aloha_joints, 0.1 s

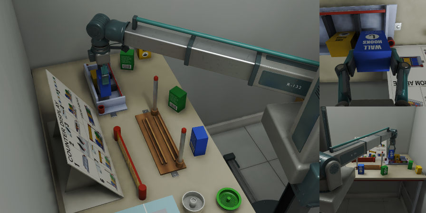R joints -65 93 201 201 0 -93 -37, 418 779 997, 0 0 -100, -98 -20 0, 57. Torso joints 691. Base. Camera -703 764 1963, 69 -13 -71, -15 -99 4
[-1.130, 1.621, 0.201, 0.201, -0.002, -1.618, -0.642, 0.59, 0.691, 0.000, 0.000, 0.000]

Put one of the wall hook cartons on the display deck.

[-1.136, 1.605, 0.204, 0.204, -0.002, -1.602, -0.635, 0.58, 0.691, 0.000, 0.000, 0.000]
